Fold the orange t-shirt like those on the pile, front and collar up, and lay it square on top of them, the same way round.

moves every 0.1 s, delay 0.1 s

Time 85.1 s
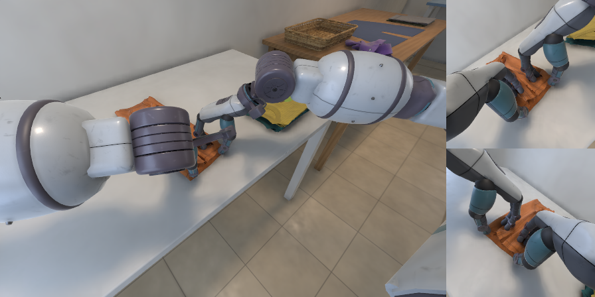C545 R494600352490599490409495541033t522532653i530586655m506586654e636558329 L478600334510599511544505410035t522469653i530415654m506413654e375543266 E470546

Ri500499500 L499503501t501487497i500508498m500506499
R500505501 L499503501t500494499i500505499
Lt500502501i500500501
R501504501t499497501 L500503501t499505502m500501501
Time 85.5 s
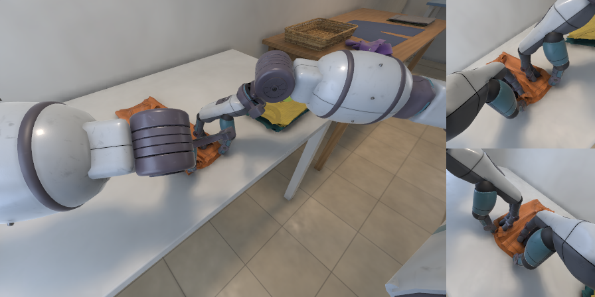C545 R494600352490599490409495541033t522531653i530585655m506585654e636558330 L477601334510599511544506410014t523456650i530423652m506419653e375543265 E470546

Rm499502501 L500504501t499506502i500498501
Rt498496500
Rm499502501 Li500499501
Rt499499500m500501501 Lt499505502m500500501
Rt500503500i500498500 Lt499505501i500499500
R500504501t501508499i500495499m500498500 Lt499507501i500497500m500498500
Rt501513497i500493498m500497499 L500505500t499509501i500496500m500496500
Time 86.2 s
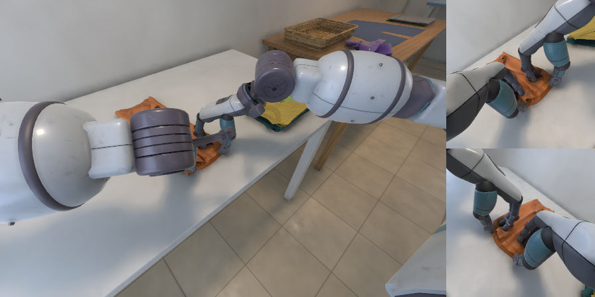C545 R494600352490599490409495541034t521531653i530585655m506585654e636558330 L477601335510599511544506410018t522459652i529421654m506420654e375543265 E470546

Ri500494499m500496499 Li500496501m500496501
Rt500504499i500498500m500498500 L500504500t499509502m500496501
Rt500499501 Li501500500m500498501
R501504500m500499501 Lt499508502i500501500m500498501
